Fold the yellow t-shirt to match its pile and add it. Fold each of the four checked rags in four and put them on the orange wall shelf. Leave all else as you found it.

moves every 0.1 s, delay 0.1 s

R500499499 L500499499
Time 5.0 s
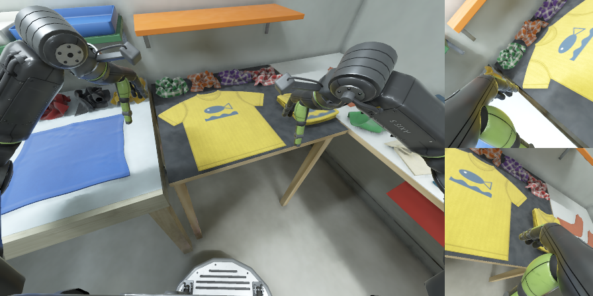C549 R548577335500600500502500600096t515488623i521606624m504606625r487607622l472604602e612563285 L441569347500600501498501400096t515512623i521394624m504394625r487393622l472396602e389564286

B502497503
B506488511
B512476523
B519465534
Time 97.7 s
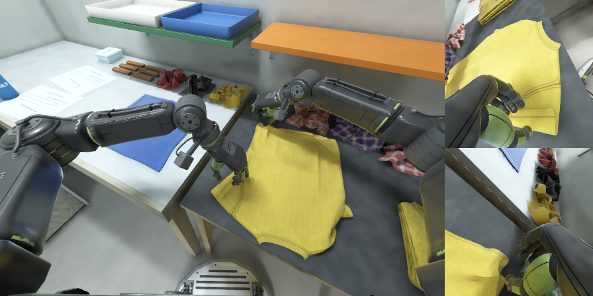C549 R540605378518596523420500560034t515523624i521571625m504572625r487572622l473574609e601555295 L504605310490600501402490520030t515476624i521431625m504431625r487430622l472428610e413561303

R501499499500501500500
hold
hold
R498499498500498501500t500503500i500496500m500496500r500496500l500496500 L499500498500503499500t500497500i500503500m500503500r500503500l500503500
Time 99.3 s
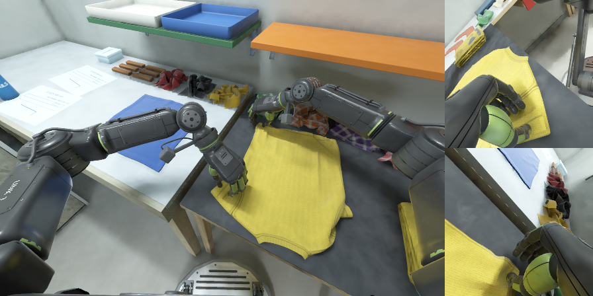C549 R537611377503598521410494543025t515527624i521567625m504567625r487568622l473570609e600562295 L504609305503600497421504562024t515473624i521434626m504434625r487433622l472431610e414570302

R499504499 L499504499500501500500e499499500
R500504499 L499504499
R500504499 L500505499
R500503499 L500504499
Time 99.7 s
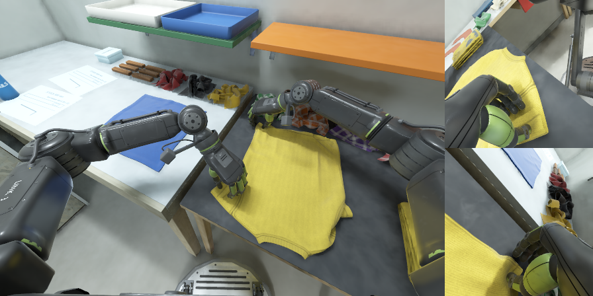C549 R537612377503598521410494543025t515527624i521567625m504567625r487568622l473570609e600563295 L504611305503600498422504562024t515473624i521434626m504434625r487433622l472431610e414570302

R499503499 L499502499
hold
Rt500499500
Rt501499501
hold
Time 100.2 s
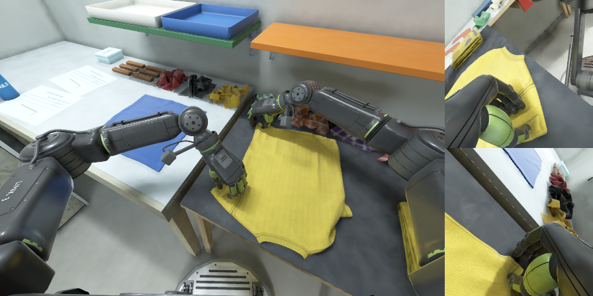C549 R536612377504598521410494543026t515527624i521567625m504567625r487568622l472570609e599563296 L503612305503600498422504562023t515472624i521434626m504434626r487433622l472431610e415570303

Rt501503501i500496500m500496500r500495500l500495500 Lt500496500i500505500m500505500r500505500l500505500
Rt501505500e501498499 L499501500
R501503499t501505500i500495500m500496500r500495500l500495500 L498501501t500496500i500506500m500506500r500505500l500506500
Rt501505500i500495500m500496500r500495500l500495500 L497501501t500496500i500506500m500506500r500506500l500506500
Rt501504500i500495500m500496500r500495500l500495500 L497501501i500506500m500506500l500506500
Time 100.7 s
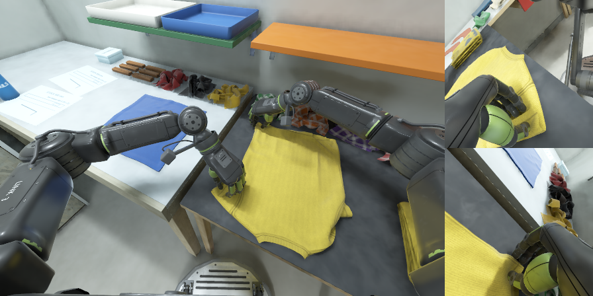C549 R537612377504598521410494543014t514532624i521561625m504561625r487561622l472563609e599562296 L503612306503600498422504562010t515467624i521441626m504441626r487440622l472439610e414570302

Rt501504500i500495500m500496500r500495500l500495500 L497501501t500497501i500506500m500506500r500506500l500506500
Rt501505500i500495500m500496500r500495500l500495500 L497501501t500497501i500506500m500506500r500506500l500506500
R500502498t501505500i500495500m500496500r500495500l500495500 L497502501t500496500i500507499m500506499r500506500l500506500
Rt501505500i500495500m500495500r500495500l500495500 L497502501t500495500i500508499m500506500r500506500l501506499
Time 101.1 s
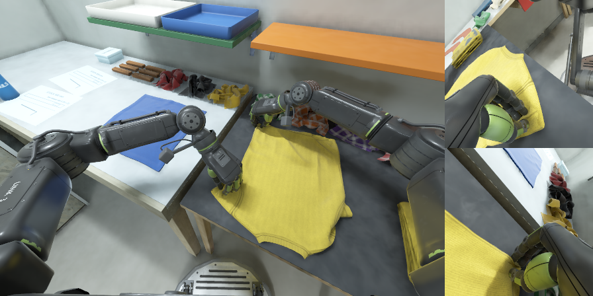C549 R537612377504598521410494543004t514537624i521555626m504556625r487555622l472556609e600562296 L502612307503600498422504562000t515463624i521447626m504448626r487448622l472446610e413570302

R500502498t501505500i500494500m500495500r500494500l500495500 L497502501t500495500i500507498m500506499r500506500l501506499
Rt501505500i500494499m500495500r500494500l500495500 L497502502t500495500
Rt501506500i500493498m500495500r500494500l501495500 Lt501491497i499508497l500502500
Rt502507499m500495500 Lt503476490i498514494m501509496
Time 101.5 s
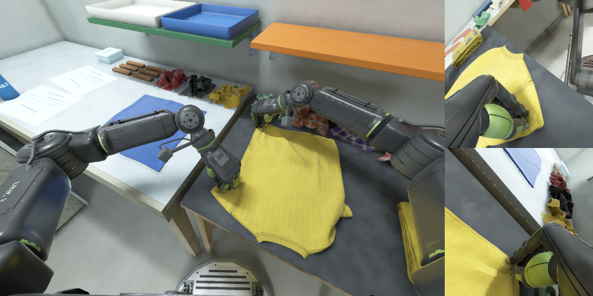C549 R537612377504598522410494543000t513539625i521551626m504551625r487549622l472551609e600562296 L501612307503600498422504562000t515463626i522450626m504450627r487452622l473451609e413570302

Rt502504499i500498499m500499500 Lt505464482i497521490m502513493
Rt503517494i499491497m500497498l500499500 Lt505460479i496522489
Rt505530486i498483493m501493496 Lt506465481i497515492
Rt507537480i497478490m501491495
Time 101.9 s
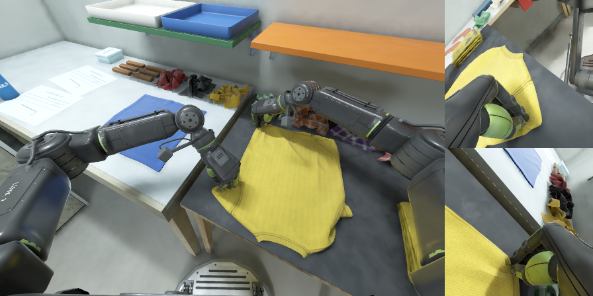C549 R537613377504598521410494543000t513547623i520549625m504550625r487547622l472549609e600562295 L501612307503600498422504562000t512456623i521457623m501449627r487453622l472451609e413570302

Lt507467482m504514493
Rm501490494
Rt507529483m502489494
Lm503515492
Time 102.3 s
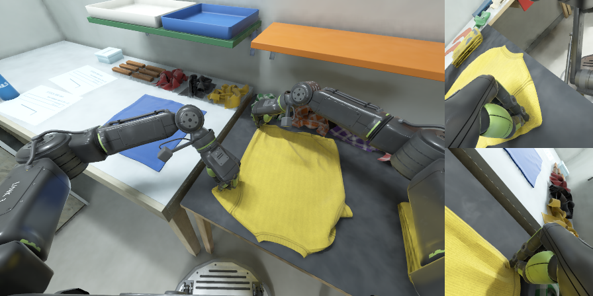C549 R537613377503598521410494543000t513549622i521546624m506552626r487547622l472549609e600562295 L501612307503600498422504562000t513455623i521456623m503448628r487453622l472451609e413570302

hold
hold
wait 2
R501497498501501499500 L501497498
R502493497502501498500 L502493498
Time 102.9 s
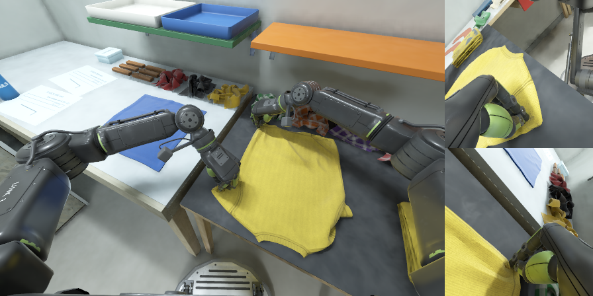C549 R537613377504598522410494543000t514549622i522546624m508553627r487547622l472549609e600562295 L501612307503600498422504562000t513455623i521456623m503448628r487453622l472451609e413570302

R503490498503502498500 L503490497
R503488498503502499500 L503488497
R502488497502502499500 L503488498
R502489497502501498500 L503489498
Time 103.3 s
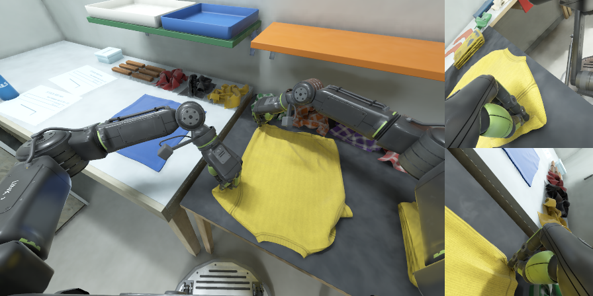C549 R538608376507596526411494545000t514549622i522546624m508553627r487547622l472549609e603559294 L503607306503600498422504562000t512454623i521456623m503448628r487453622l472451609e414568303

R501493498 L501493499
L500497499
hold
Rt503504498i499499499m496495497r500504500l500504500
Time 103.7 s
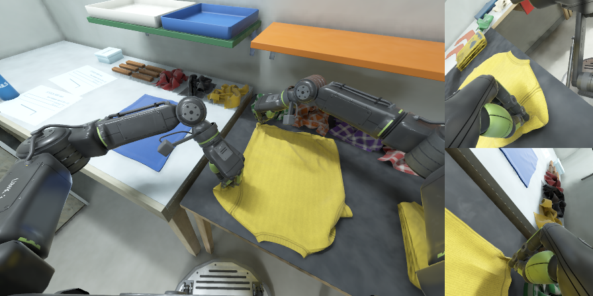C549 R539607376508596527411495545000t513549622i522546624m508553627r487547622l472549609e603558293 L503605306503600498422504562000t512454623i521456623m503448628r487453622l472451609e415567303

Rt503500499i500501500m495496498
Rt502497500i501502501m496497499
Rt503500499i501500500m499497499
Rt502498500i501501501m500499499
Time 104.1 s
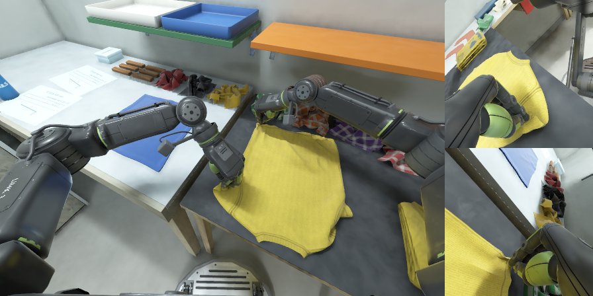C549 R539607376508596527411495545000t512548622i523548625m503552627r487550622l472553609e603558293 L503605306503600498422504562000t512454623i521456623m503448628r487453622l472451609e415567303

R500498499501501500500t502498500i501502501m500499499 L500498499
R502497498 L502495499500498500500
R504495497501501499500 L504491498500497500500
R505493496502502499500 L507487497500496500500
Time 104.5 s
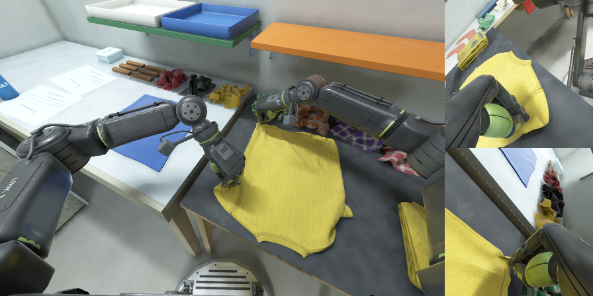C549 R540606375509596528412495547000t512547621i523548625m503552626r487550622l472553609e604558293 L505603306503600497420504560000t512454623i521456623m503448628r487453622l472451609e415567303

R506493496503502498500t501498500 L510485496500495500500
R507494496503502498500 L512485496501495500500
R507494496502502499500 L512486496501496500500
R507495496501502499500i501503501 L512488496500496500500e509491505
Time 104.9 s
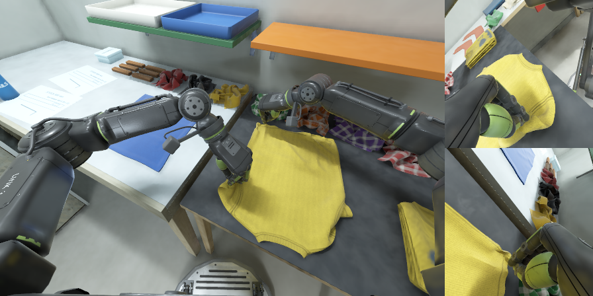C549 R543604374512594531413495549000t512546621i523548625m503552626r487550622l472553609e607557290 L509598305503600498416503555000t512454623i521456623m503448628r487453622l472451609e418564305

R506495496501501499500 L513489496500496500500e509490505
R506495496501501499500 L514490496500496499500
R507496497501501499500 L514490495500496499500
R506497496501502499500 L515491495500496500500
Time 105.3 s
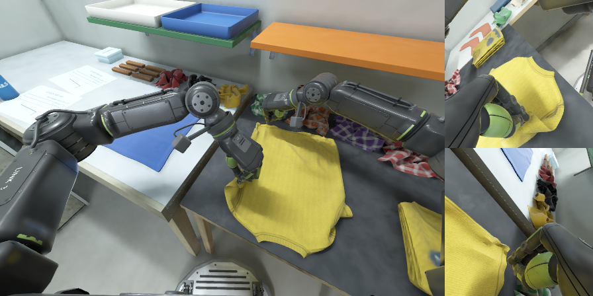C549 R547602373514594532414495551000t513546621i524551626m503552626r487550622l472553609e610556288 L516593303503600498413504549000t512454623i521456623m503448628r487453622l472451609e422560307

R505497496 L515492495500497500500
R504498497501501500500m501499500 L512494496500497500500
R503498498i500499500 L507496497
L503498498
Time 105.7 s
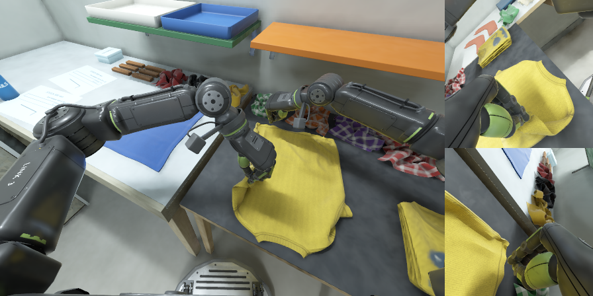C549 R548602372514593533415495552000t513546621i524551626m504551626r487550622l472553609e611556287 L521591302503600498411503546000t512454623i521456623m503448628r487453622l472451609e426558309

Rm500499499
hold
R499499499
hold
Rt500499501
Rt500497501i500505501m501497498r500500499
Rt500483504i500522504m502490486r502493493l502498498
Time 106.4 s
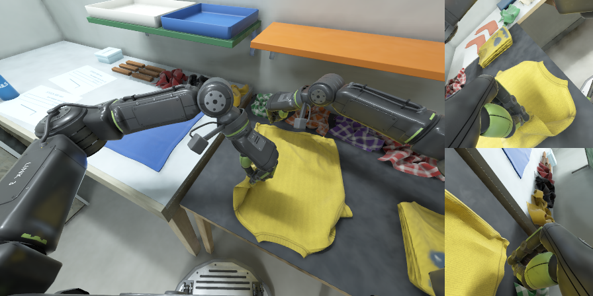C549 R548602372514593533415495552000t514544622i524553626m504550625r487550621l473552609e611556287 L521591302503600498411504546000t512454623i521456623m503448628r487453622l472451609e427558309

Rt498460504i498539502m502487467r503484474l508487487
Rt496452501i494545497m503493458r503487456l509482467
Rt500459497i494532495m501503467r501497458l504489460
Ri494519495m500505483r500506472l499500466
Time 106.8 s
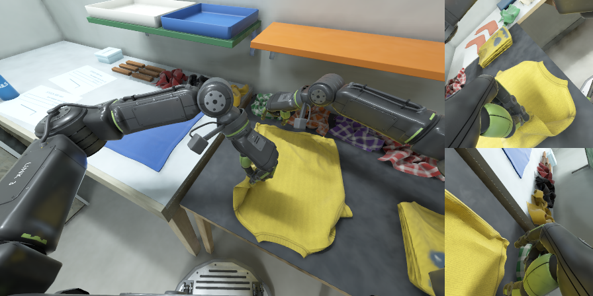C549 R548602372514593533415495552063t512493624i519601625m507542579r491537573l480535571e611556287 L521591302503600498411504546000t512454623i521456623m503448628r487453622l472451609e427558309

Rt503489498r499505489l498505483
Rm499501497l499502494
Rt501499500
Ri499500500l500500499
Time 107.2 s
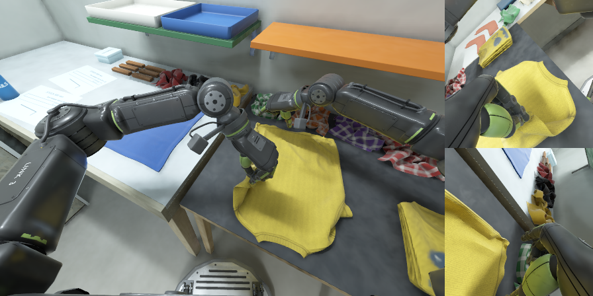C549 R549602372514593533415495552072t515488623i516606624m506544574r490540566l478539560e611556287 L521591302503600498411504546000t512454623i521456623m503448628r487453622l472451609e427558309

Rt501501500
hold
hold
hold
hold
Rl501500500
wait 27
Rt500502501i500498501
R498499500t500519502i500482502
R497499500t500518502i500483502
R495499500499499499500i500487500
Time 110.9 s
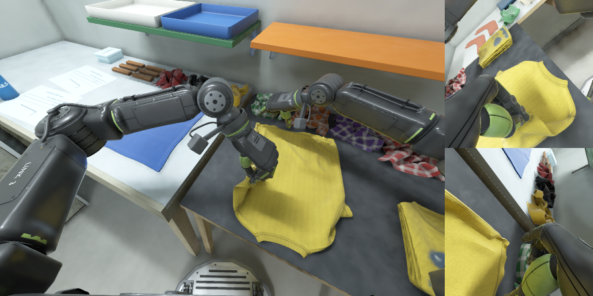C549 R548602372514593533415495552056t515498625i515594626m506544574r490540566l479539560e611556287 L521591302503600498411504546000t512454623i521456623m503447628r487453622l472451609e427558309

R494499500t500511500i500491500
R494498501499499500500t499513500i499489500
R494499501499499500500t500513500i500488500
R494499500499499500500t500510500i500489500
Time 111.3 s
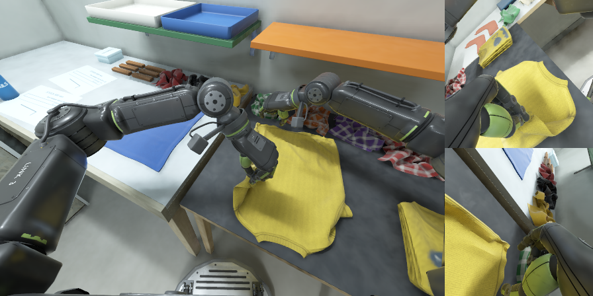C549 R546602373514594531414496551030t515516625i515578626m506544574r490540566l479539560e609556289 L521591302503600498411504546000t512454623i521456623m503447628r487453622l472451609e427558309

R494500500499499500500t500507500i500494500
R495500500499499500500t500502500i500495500
R495500500499499500500
R494499500499499500500t500505499i500492499m501500499r500500499l500500499
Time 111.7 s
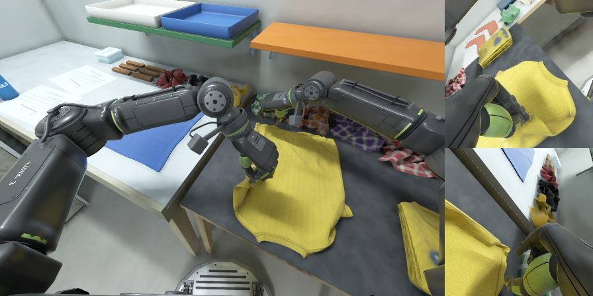C549 R544602373514594530413497550021t515522625i515572626m506544574r490540566l479539560e607556290 L521591302503600498411504546000t512454623i521456623m503447628r487453622l472451609e427558309

R494500500499499499500t500502500i500499500m501500500e495498504
R495500500499499499500t500501500e496497503
R495500500499499500500m500500501e496499503
R495501499499499500500e496501503
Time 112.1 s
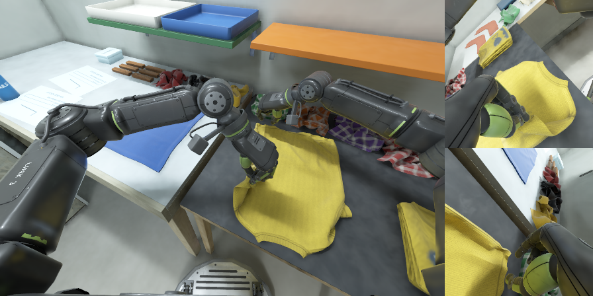C549 R542604374514595528412498548018t515524625i516570626m507544574r490540566l479539559e606556292 L521592302503600498411504546000t512454623i521456623m503447628r487453622l472451609e427559309

R495501499499499500500e496501503
R495500499499499500500l500500501
R496500499499499500500
R496500499499499500500
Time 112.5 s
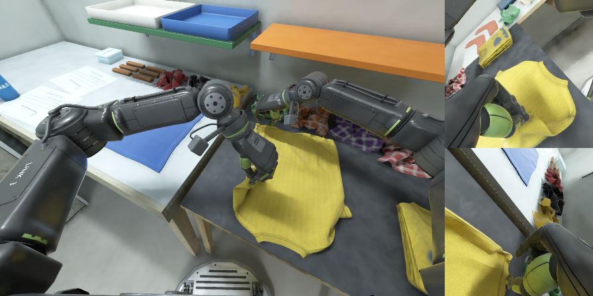C549 R540605374513595527412499547018t515523625i516570626m507544575r490540566l478539560e604556293 L521592302503600498411504546000t512454623i521456623m503447628r487453622l472451609e427559309

R496501500498499500500
R496501500
R496501499499499500500
R496501498499499500500
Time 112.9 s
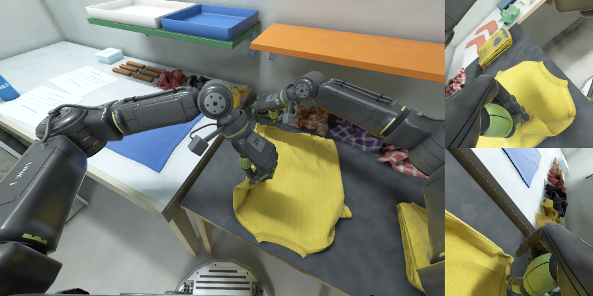C549 R539606374513596525411500546018t515523625i516570626m507544575r490540566l478539560e603557294 L521592302503600498411504546000t512454623i521456623m503447628r487453622l472451609e427559309

R496501498499499501500 L499499499
R496502499499499501500
R496503499499499501500
R497503498499499500500
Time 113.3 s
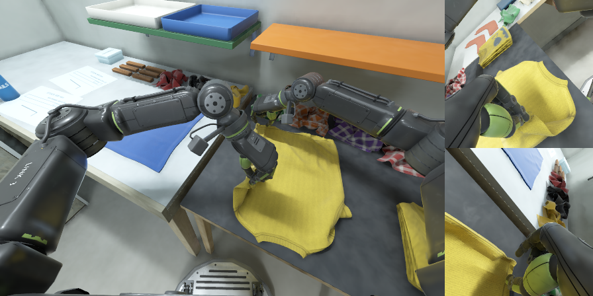C549 R538607373511596524410500544018t515523625i516570626m507544575r490540566l478539560e602558294 L521592302503600498411504546000t512454623i521456623m503447628r487453622l472451609e427559309

R497503498499499500500
R497502498499499500500
R497501498499499501500
hold
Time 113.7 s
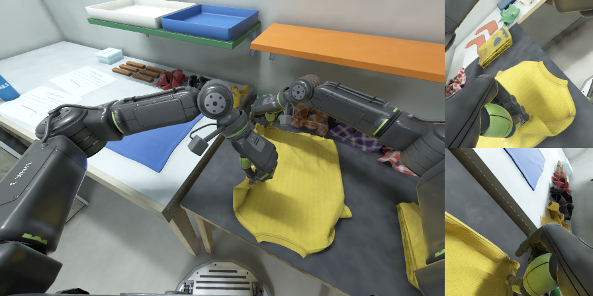C549 R537608373511597522410500543018t515523625i516570626m507544575r490540566l478539560e601558295 L521592302503600498411504546000t512454623i521456623m503447628r487453622l472451609e427559309

hold
hold
R499501500499500499500
R499504500
